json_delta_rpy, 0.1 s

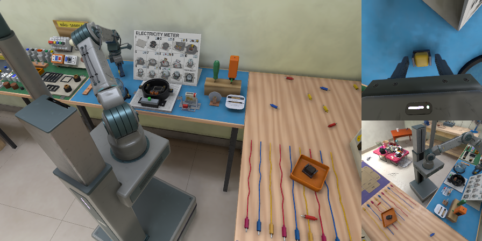R 520 450 32, 0 0 -100, -59 -81 0, 60. Base. Camera -325 -520 824, 58 38 -72, 50 -87 -6

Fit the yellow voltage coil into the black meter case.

{"arm": {"position": {"x": 0.0, "y": -0.1, "z": -0.4}}}
